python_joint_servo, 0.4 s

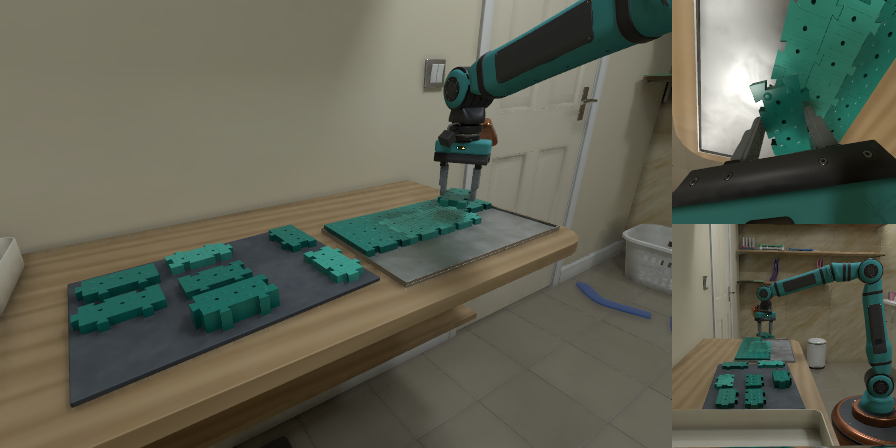R joints 15 5 103 1 72 48, 674 -163 79, 1 1 -100, 89 45 1, 55. Camera 177 508 316, 77 -52 -36, -57 -82 -2
arm.servo_j([0.263, 0.084, 1.796, 0.010, 1.256, 0.836])
arm.gripper.move(0.055)

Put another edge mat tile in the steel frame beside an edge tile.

arm.servo_j([0.412, 0.131, 1.773, 0.000, 1.237, 1.183])
arm.gripper.move(0.047)
